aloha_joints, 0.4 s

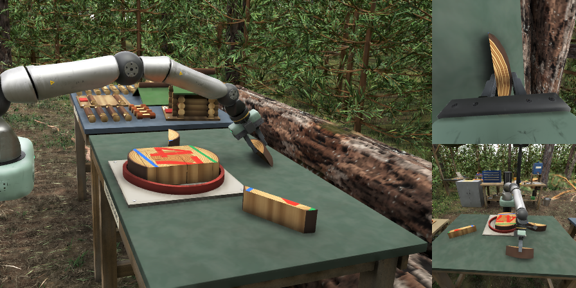R joints -10 74 -4 37 -7 35 -70, 883 99 51, 57 -5 -82, 82 -8 57, 32. Torso joints 531. Base. Camera 170 -1289 497, 35 89 -28, 93 -36 4
[-0.175, 1.297, -0.078, 0.643, -0.123, 0.616, -1.217, 0.29, 0.531, 0.000, 0.000, 0.000]

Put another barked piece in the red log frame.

[-0.182, 1.226, -0.076, 0.707, -0.126, 0.649, -1.219, 0.20, 0.531, 0.000, 0.000, 0.000]
